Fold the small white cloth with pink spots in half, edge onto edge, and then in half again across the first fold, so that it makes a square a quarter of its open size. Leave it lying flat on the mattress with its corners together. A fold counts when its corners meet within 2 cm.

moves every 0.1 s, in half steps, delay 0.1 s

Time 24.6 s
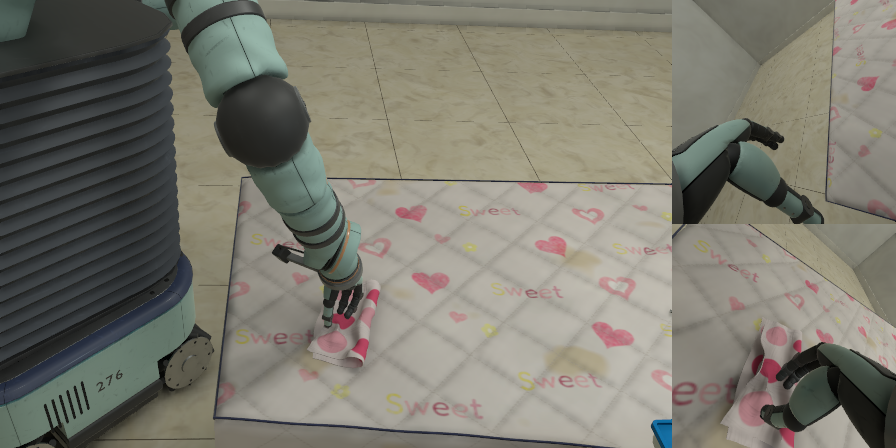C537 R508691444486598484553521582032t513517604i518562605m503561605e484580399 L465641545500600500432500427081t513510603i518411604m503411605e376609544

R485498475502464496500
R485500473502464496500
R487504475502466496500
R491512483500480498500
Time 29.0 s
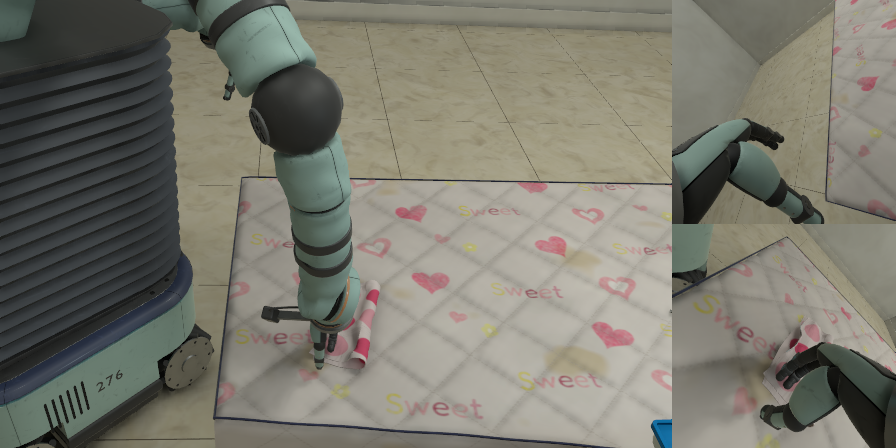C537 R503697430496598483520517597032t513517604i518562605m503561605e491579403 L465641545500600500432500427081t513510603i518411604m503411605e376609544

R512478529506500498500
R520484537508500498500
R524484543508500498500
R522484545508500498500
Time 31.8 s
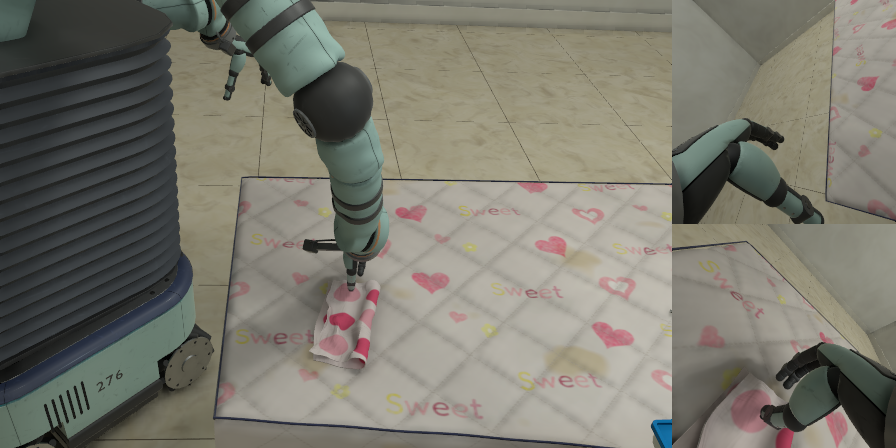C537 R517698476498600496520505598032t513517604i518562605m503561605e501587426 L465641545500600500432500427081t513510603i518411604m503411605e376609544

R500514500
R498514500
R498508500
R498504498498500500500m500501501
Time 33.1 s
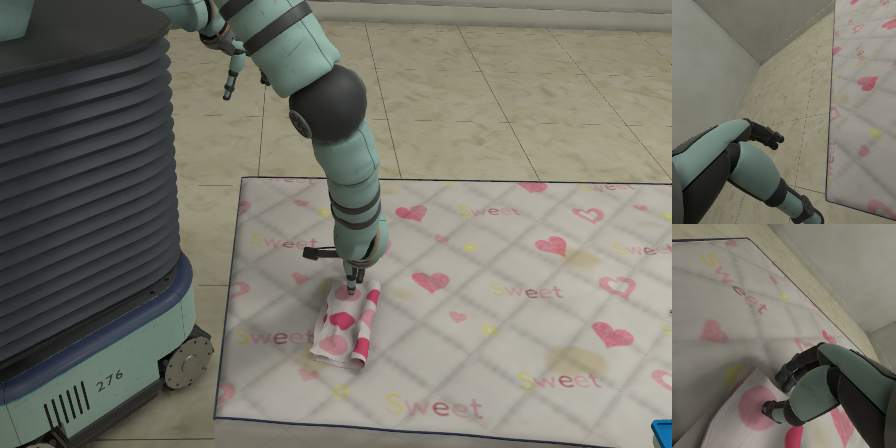C537 R517701476499600497520503598023t513522605i518561606m503555605e500590429 L465641545500600500432500427081t513510603i518411604m503411605e376609544

R495506488t500505500i500490499m500494500
R495508486t500505500m500494500
R495508486t500505500i499489499m500494500
R495506486t500505500i499490499m500494500
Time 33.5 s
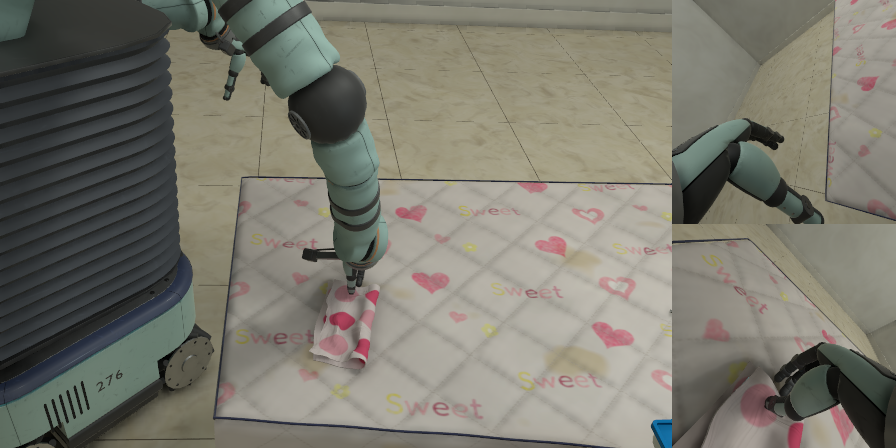C537 R517701475499600497520503598013t513528605i518559607m503548606e500590428 L465641545500600500432500427081t513510603i518411604m503411605e377609544

R495508486t500505500i499489499m500494500
Rt500506499i500489498m500493499
R495508490t499506500i500488499m500494499
Rt499506500i500488499
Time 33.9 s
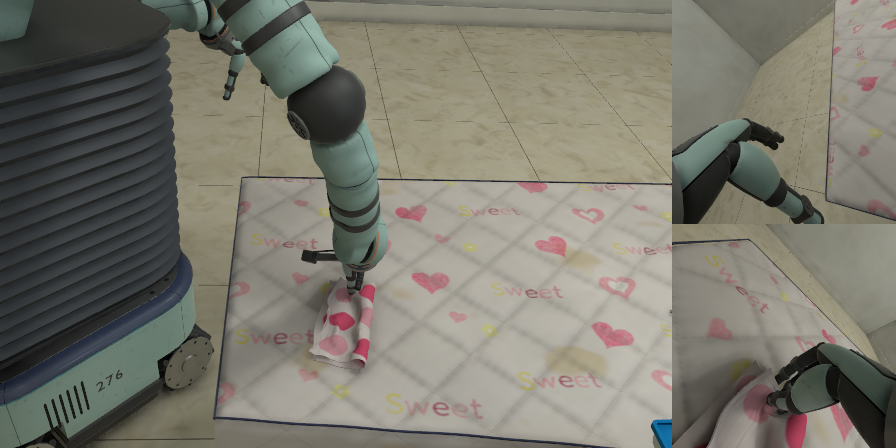C537 R517701474499600497520503598003t513533605i518555607m503543606e500589427 L465641545500600500432500427081t513510603i518411604m503411605e376609544

Rt499507500i500490499
R496508492i500487497
Rt500511497i499489497m501495498
R496504492t502522492i498485494m501491496
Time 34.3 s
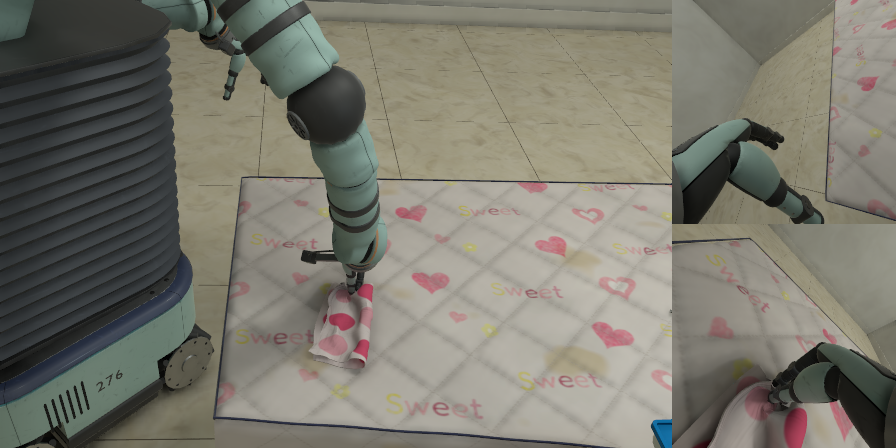C537 R517701473499600496520504598000t513535606i519547607m503541607e500589427 L465641545500600500432500427081t513510603i518411604m503411605e376609544

R494496492500500500500t503531486i497481491m502488494
R497484490504500498500t504532484i497479490m502488493
R496474492510500497500
R496470492514500497500
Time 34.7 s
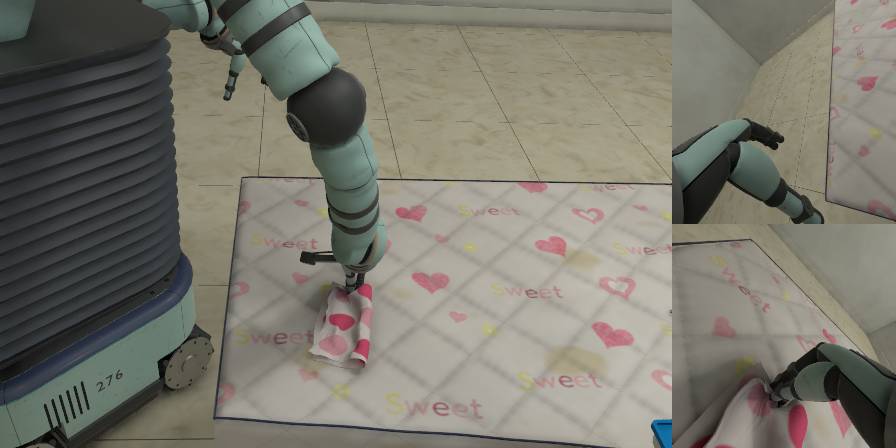C537 R516700472499600497520503598000t513538605i518543606m502541607e499589424 L465641545500600500432500427081t513510603i518411604m503411605e377609544

R496480494
Rm502488493
hold
R500496500
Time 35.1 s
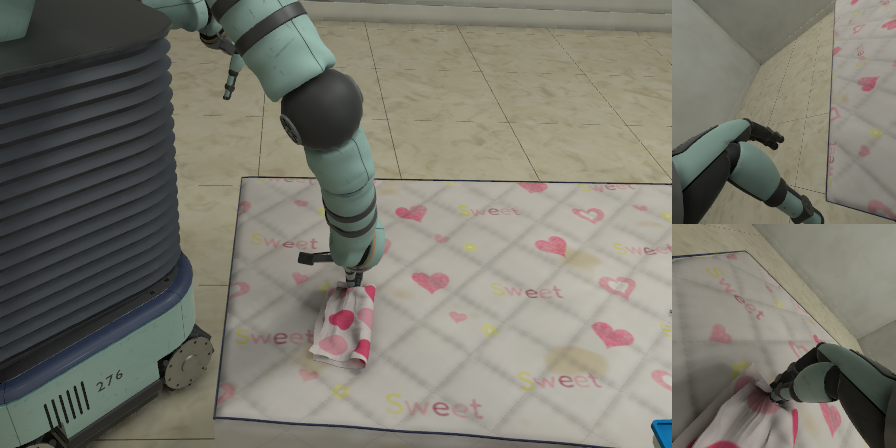C537 R516696471501600503520497598000t513538605i518544606m503541607e498587420 L465641545500600500432500427081t513510603i518411604m503411605e376609544

hold
R498496500
hold
hold
hold
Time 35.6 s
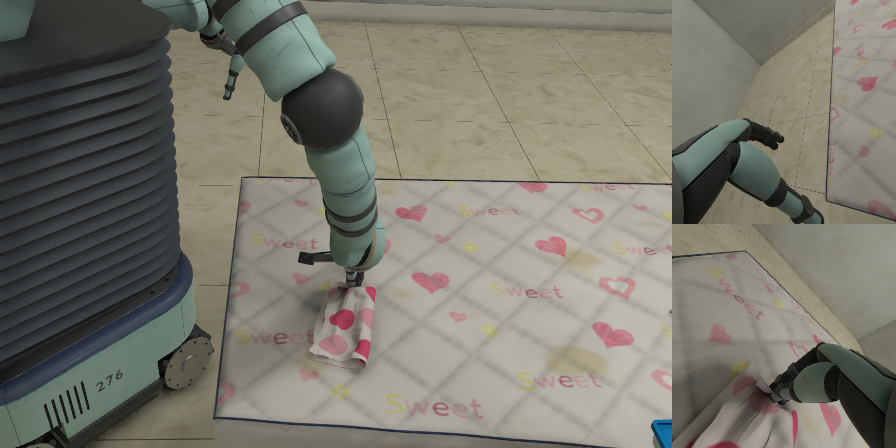C537 R516696471501600503520497598000t512538605i518543606m502540606e498587420 L465641545500600500432500427081t513510603i518411604m503411605e376609544

hold
R500510504496500502500
R501520510490500501500
R502512508
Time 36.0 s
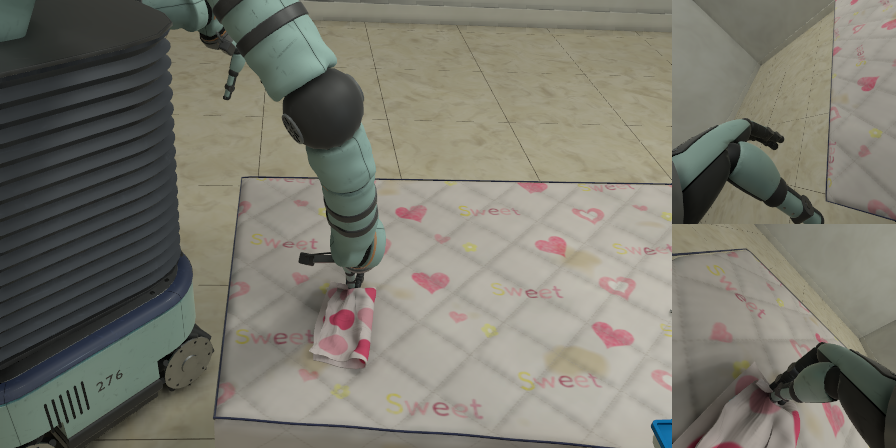C537 R516698472500600501520499598000t512538605i518544606m502540606e498588422 L465641545500600500432500427081t513510603i518411604m503411605e376609544

hold
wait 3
R498498500
R496498500
hold
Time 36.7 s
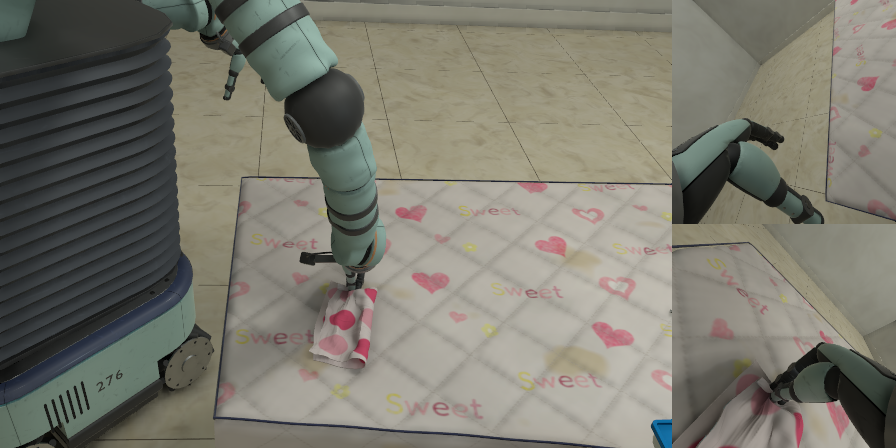C537 R516700472500600499520501598000t512538605i518544606m502540606e499589424 L465641545500600500432500427081t513510603i518411604m503411605e376609544

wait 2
R500496502t504526488i498483492m502492495
R500496506t501507497i499500499m501504499
R502496508t500485500i500515500m500519500
R501496510t501477500i500519500m501523500
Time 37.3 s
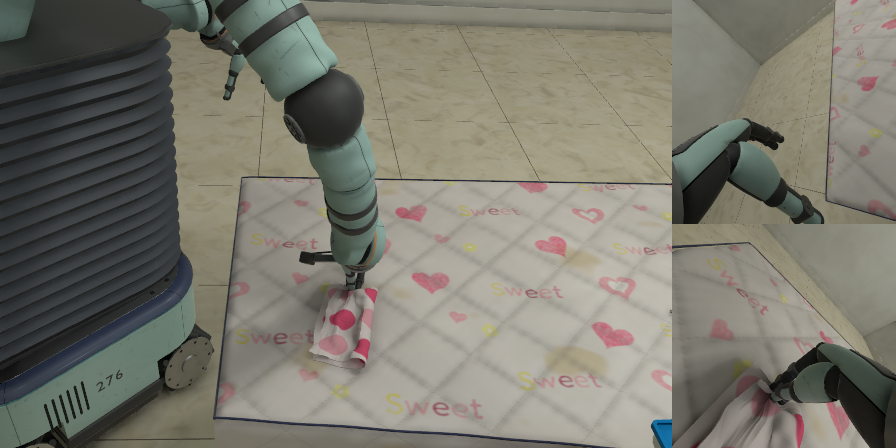C537 R516700473500600499520501598000t512538605i518544606m502541606e499589425 L465641545500600500432500427081t513510603i518411604m503411605e376609544

R500496508t501474499i500520499m501521499
R500494508t500484499i500512499m502511499
R499494510t500493499i500505499m501504499
R502494508
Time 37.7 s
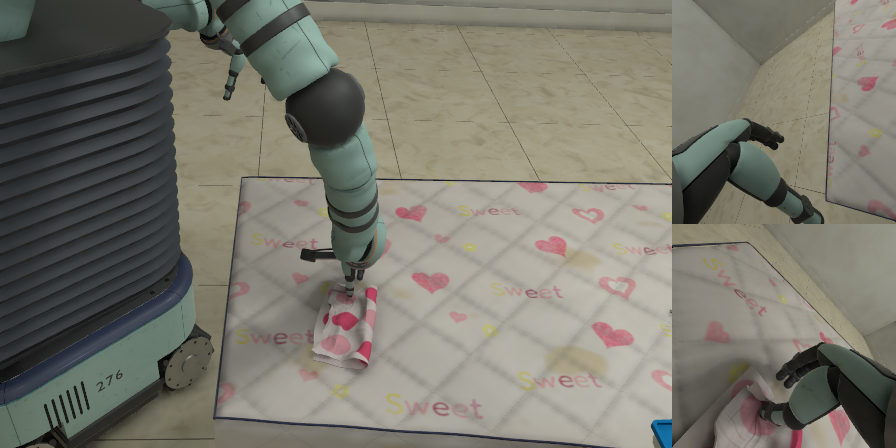C537 R517700475500600499520501598037t513515604i518564605m503564605e499589426 L465641545500600500432500427081t513510603i518411604m503411605e376609544

R502494508i500499500
R500494508
R500496508
R500492506
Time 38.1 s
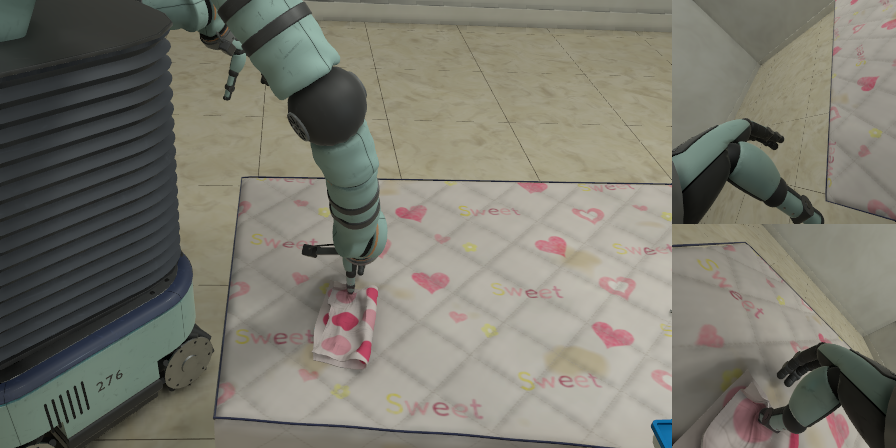C537 R517699477500600499520501598039t513513604i518565605m503565605e500589426 L465641545500600500432500427081t513510603i518411604m503411605e376609544

R500482502498500500500
R498470496496500502500
R495466488
R495470484
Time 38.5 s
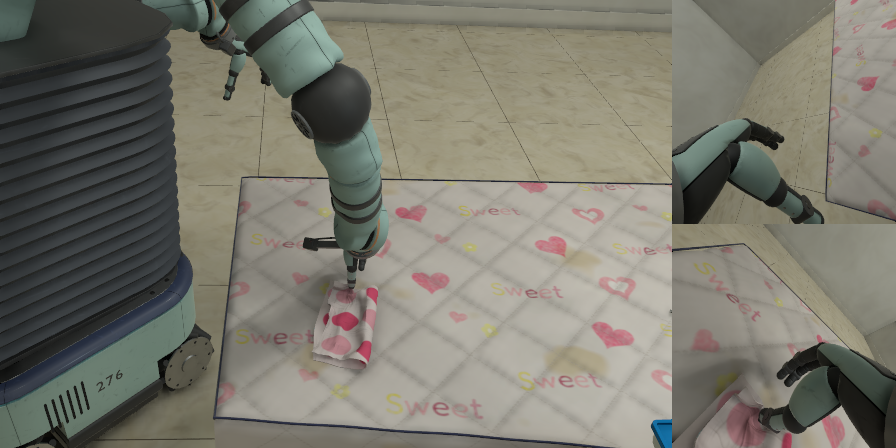C537 R517696477499600497520503598039t513513604i518564605m503565605e501587424 L465641545500600500432500427081t513510603i518411604m503411605e376609544

R497482488
hold
hold
hold
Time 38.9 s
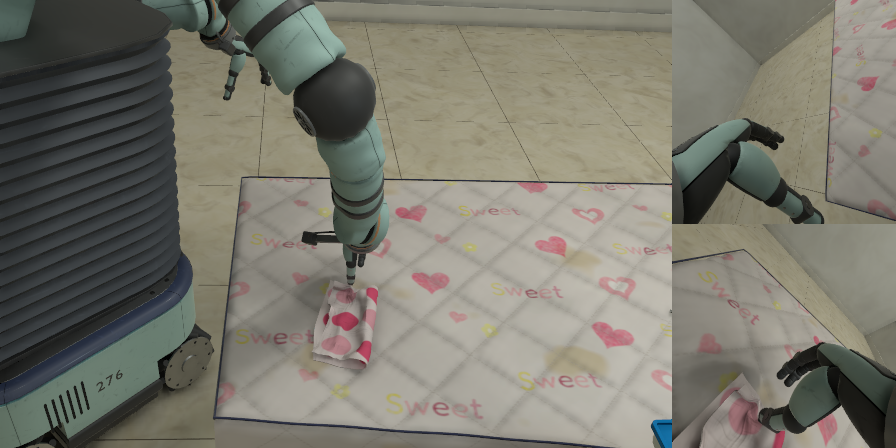C537 R517693475499600497520503598039t513513604i518564605m503565605e501584420 L465641545500600500432500427081t513510603i518411604m503411605e376609544

R496510500
R494522500
R496524500
R498518500
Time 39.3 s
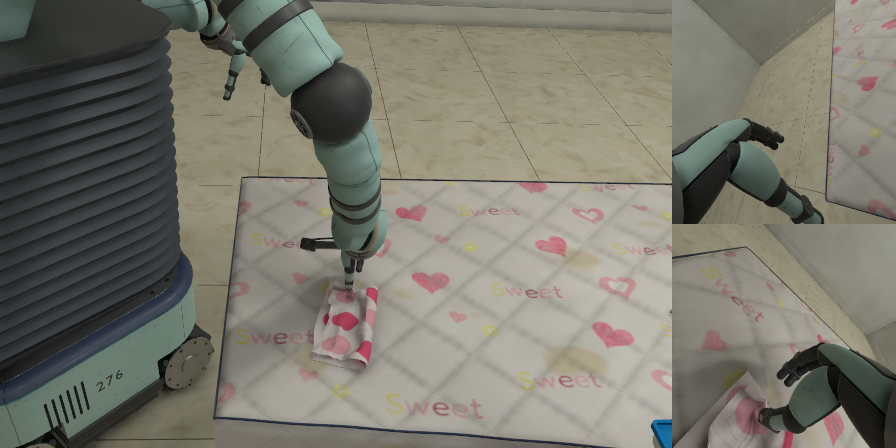C537 R516696475499600497520503598039t513513604i518564605m503565605e501586422 L465641545500600500432500427081t513510603i518411604m503411605e376609544

R498516500
R500514502
R498514500
R498512500
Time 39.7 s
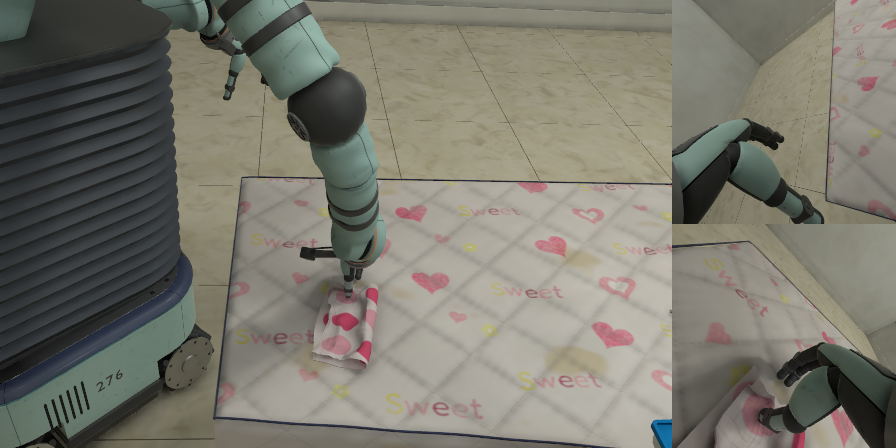C537 R516701475499600497520503598039t513513604i518564605m503565605e500589426 L465641545500600500432500427081t513510603i518411604m503411605e376609544

R498506500
hold
Rt500501501m500501501
Ri500502501
Rt500503500i500499501m500499501
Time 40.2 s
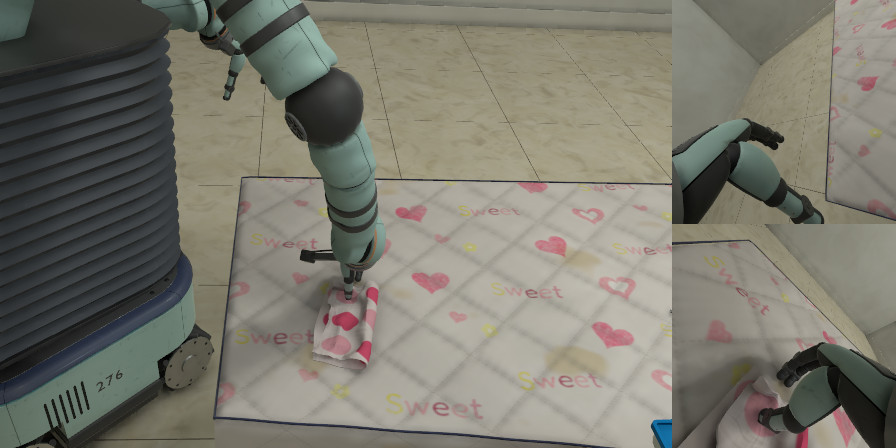C537 R516701475499600498520503598038t513513605i518563605m503564605e499590428 L465641545500600500432500427081t513510603i518411604m503411605e376609544

R498506496t500506500i500496501m500496501
R496506494i500495500
R497506490i500495500m500495500
R497508490t500505500i500493500m500495500
R497508490t500505500m500495500
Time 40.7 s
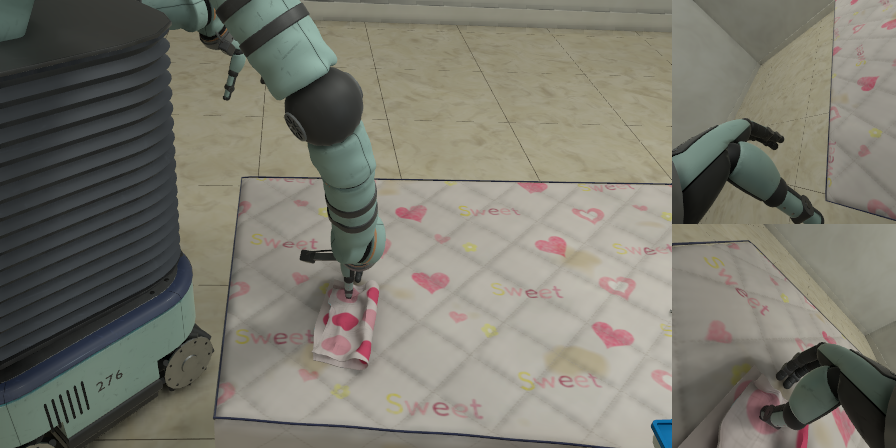C537 R516701475499600498520502598032t513517605i518563606m503561605e499590428 L465641545500600500432500427081t513510603i518411604m503411605e376609544

R495508488t500505500m500495500
R495508488t500506500i500491499m500495500
R495508488t500506500i500489499m500495500
R495508488t500506500m500495500
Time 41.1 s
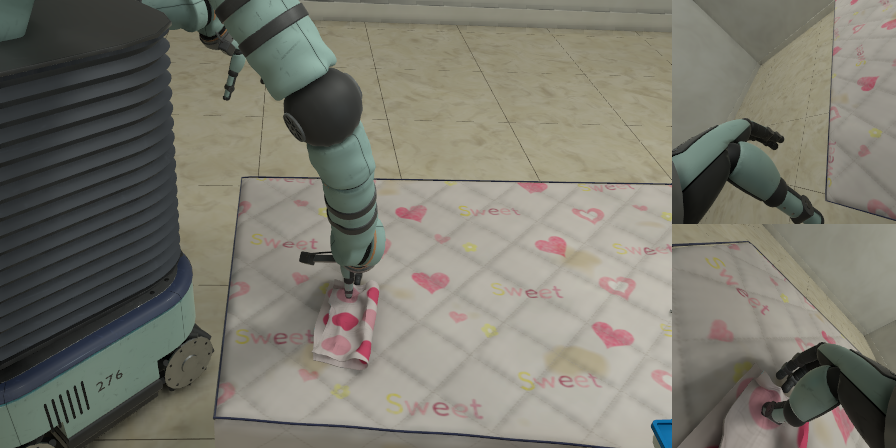C537 R516701474499600499520501598026t513521605i518565607m503555605e499590427 L465641545500600500432500427081t513510603i518411604m503411605e376609544

R495508488t500506500i499490499m500495500
R495508488t500506500i499491499m500494500
R495508490t500506500i499491499m500494500
R497508490t500506499i500492499m500494499
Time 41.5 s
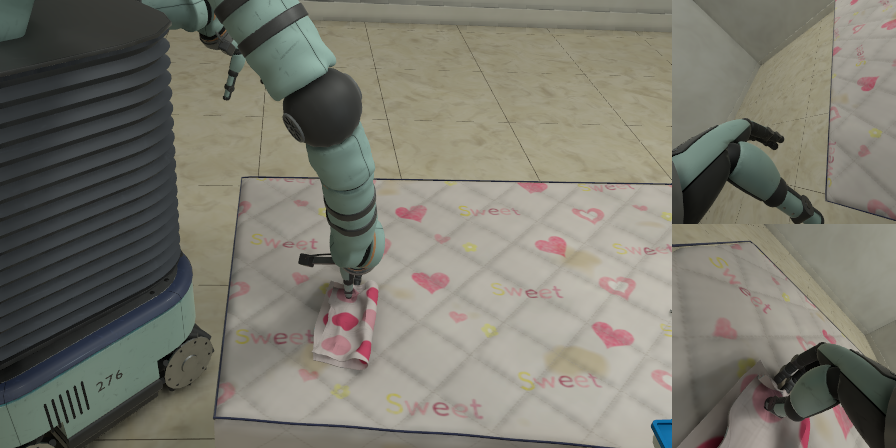C537 R516701472499600498520502598013t513527605i518557606m503549606e499590426 L465641545500600500432500427081t513510603i518411604m503411605e377609544

R496508492t500505500i500493500m500494500
Rt499501500i500494500m500494500
Rt499499500i500494500m500495500
R496508496i500492499m500495499
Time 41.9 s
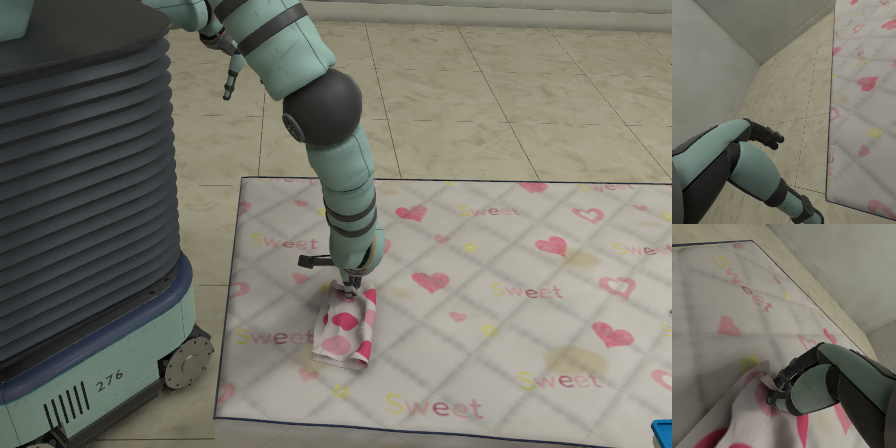C537 R516701471499600497520503598001t513532605i518549606m503543606e499590426 L465641545500600500432500427081t513510603i518411604m503411605e377609544

Ri500492499
Ri500492498
R496506494t499502499i500496498
R494496492t501512496i499491496m501495497
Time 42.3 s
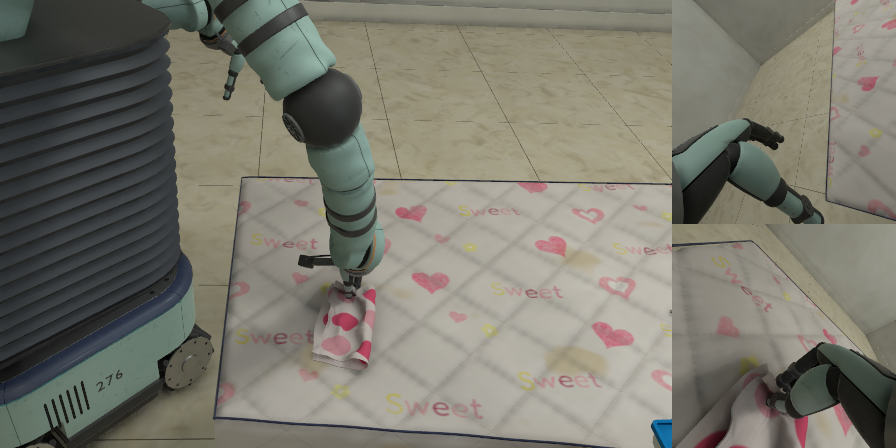C537 R516701471499600498520503598000t513530605i518544606m503540606e499590426 L465641546500600500432500427081t513510603i518411604m503411605e376609544

R494484492502500498500t502522491i498485493m501491495
R498474494508500496500t503529487i498482491m501489494
R498470492512500497500
R496478494
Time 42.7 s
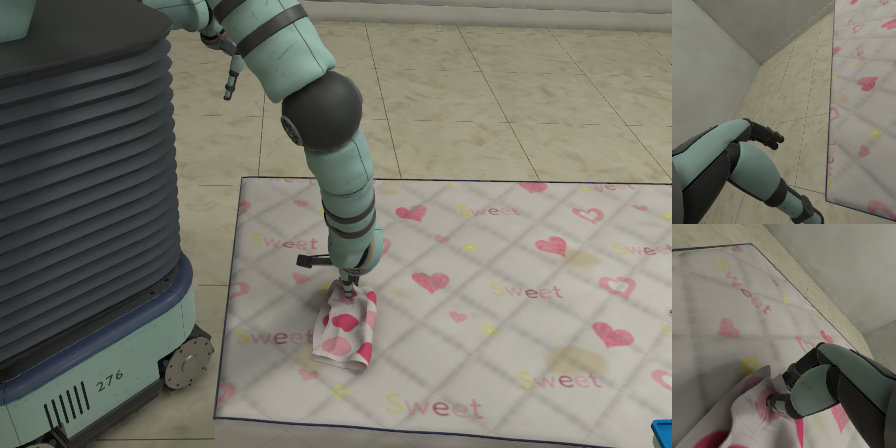C537 R515699470500600500520500598000t513530605i518542605m505540606e498588421 L465641545500600500432500427081t513510603i518411604m503411605e377609544

hold
hold
R498498500502500500500
hold
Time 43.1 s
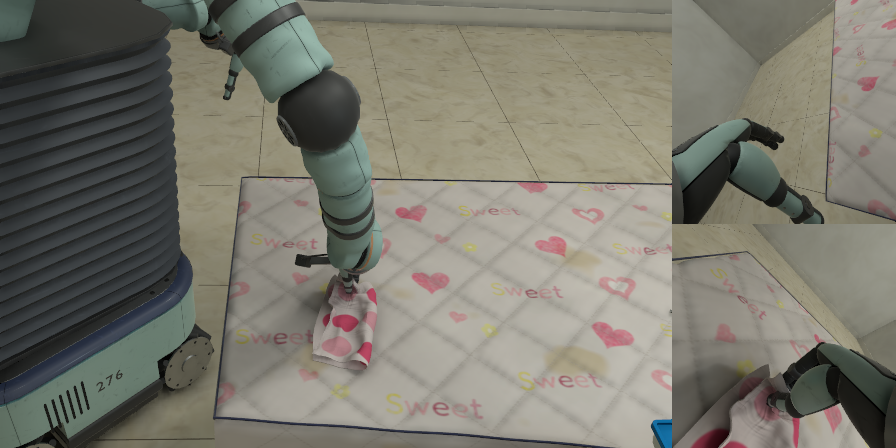C537 R515696470501600503520497598000t513531605i518542606m505540606e497587419 L465641545500600500432500427081t513510603i518411604m503411605e376609544

hold
R497484488506500498500
R493472476514500497500
R492472466520500495500
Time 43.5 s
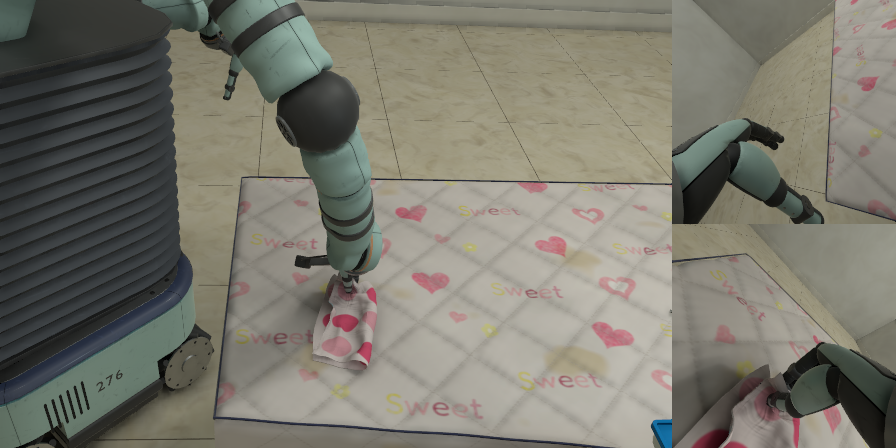C537 R515695469501600506520494598000t513531605i518542606m505540606e497586417 L465641545500600500432500427081t513510603i518411604m503411605e376609544

R490476459522500495500
R490482455520500495500
R488488453518500495500
R489496449518500497500
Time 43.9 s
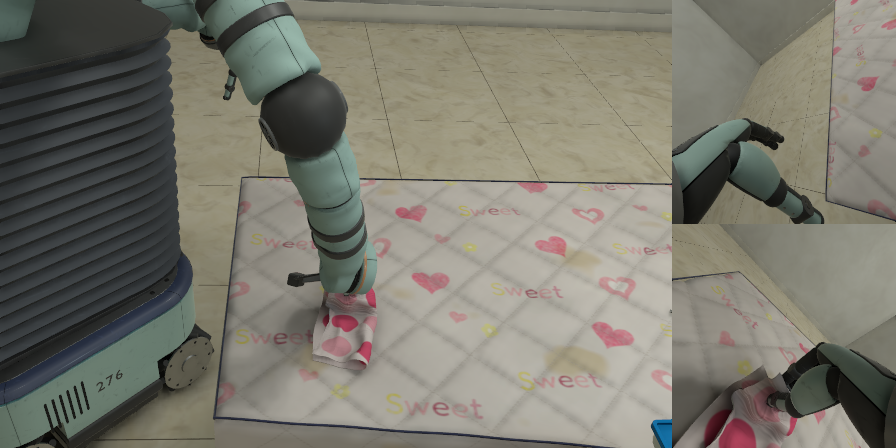C537 R513690461504598521519479596000t513531605i518542606m505540606e492584410 L465641545500600500432500427081t513510603i518411604m503411605e376609544

R489502447516500497500
R489506449514500497500
R488510453512500497500
R490512459508500498500
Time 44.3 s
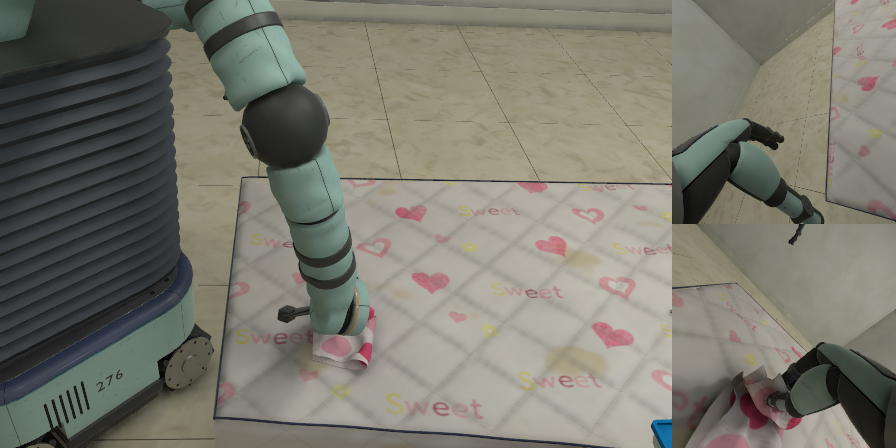C537 R511691450506594533519467592000t513531605i518542606m505540606e488588410 L465641545500600500432500427081t513510603i518411604m503411605e376609544

R490512463504500498500
R492512468
R494510472
R497504484
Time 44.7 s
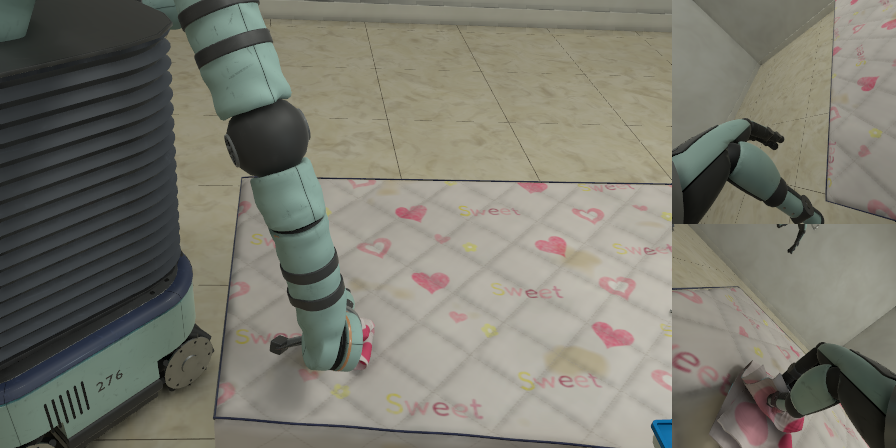C537 R509694441507593537518462591000t513531605i518542606m505540606e483595417 L465641545500600500432500427081t513510603i518411604m503411605e376609544

hold
hold
hold
hold
hold
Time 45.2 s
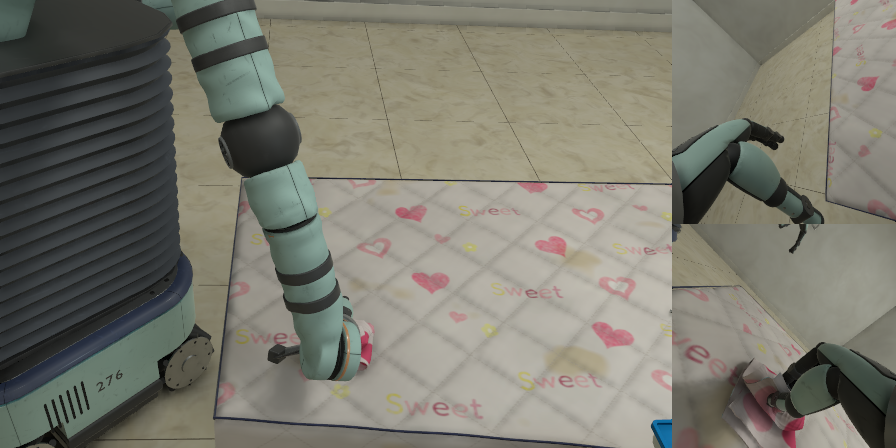C537 R509695439508593537518463591000t513531605i518542606m505540606e481598421 L465641545500600500432500427081t513510603i518411604m503411605e376609544

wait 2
R496498498496500502500t503524489i499485493m500492495
R492500496492500502500t501510495i500500498m499504498
R492500494488500501500t500492499i501513500m498519501
R495500490484500503500t500485500i501517500m499519499
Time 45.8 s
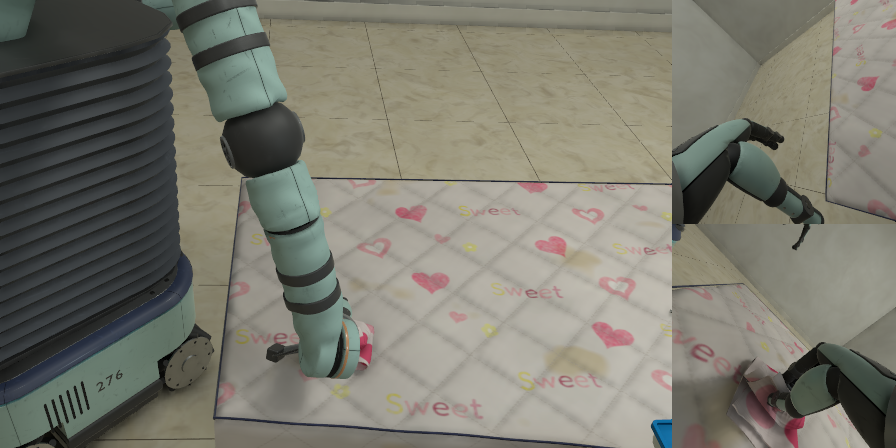C537 R508696439507594533518467592000t513532604i517545606m505543606e482596418 L465641545500600500432500427081t513510603i518411604m503411605e376609544

R497498488484500505500t500482501i500519499m499516499
R497498486482500505500t500489501i500510500m500508499
R495498484480500503500
R495498486480500503500
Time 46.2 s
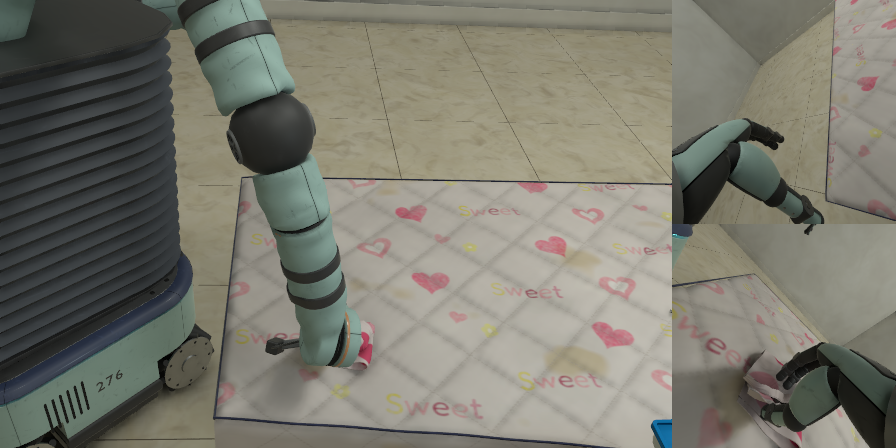C537 R507697435504598519519480596032t513517604i518562605m503561605e485590410 L465641545500600500432500427081t513510603i518411604m503411605e376609544

R497498486478500505500t500501500i500499500
R497498486478500505500t500501500
R495496484478500505500
R497496484478500505500
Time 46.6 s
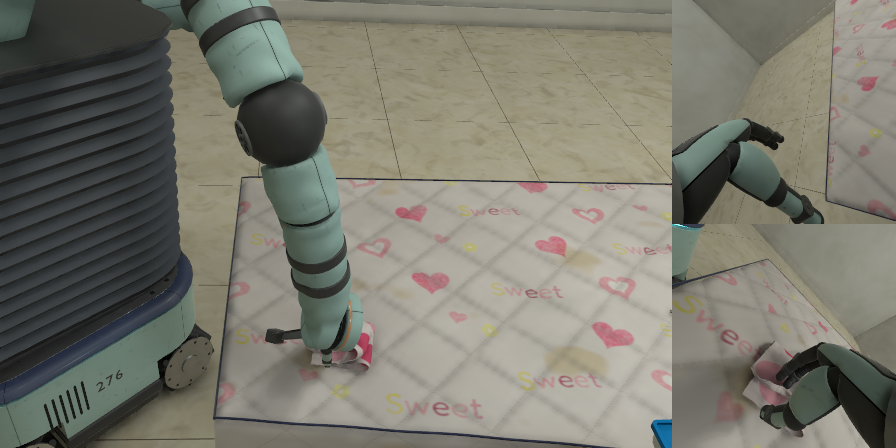C537 R506697432500600503520497598032t513517604i518562605m503562605e487584406 L465641545500600500432500427081t513510603i518411604m503411605e376609544

R497498488482500503500
R497500490486500503500
R496500492488500501500
R498496496492500502500
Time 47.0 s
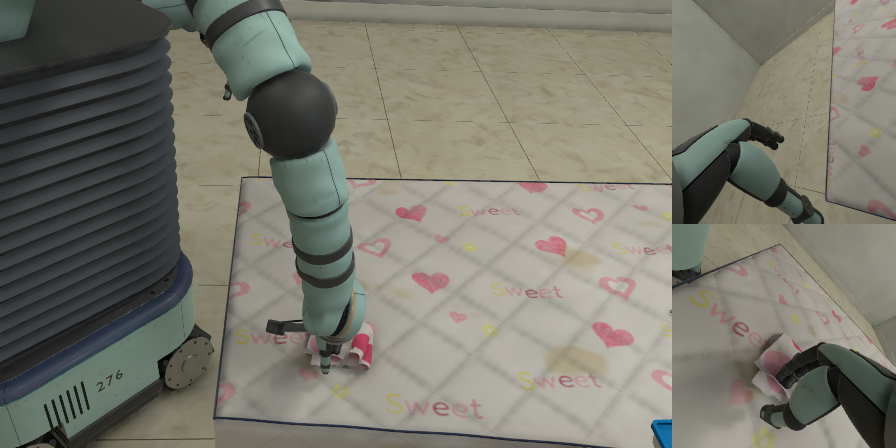C537 R506698428498599490520511597032t513517604i518562605m503562605e490581404 L465641545500600500432500427081t513510603i518411604m503411605e376609544

R500482498496500502500
R500470500
R500466500
R502466506502500498500
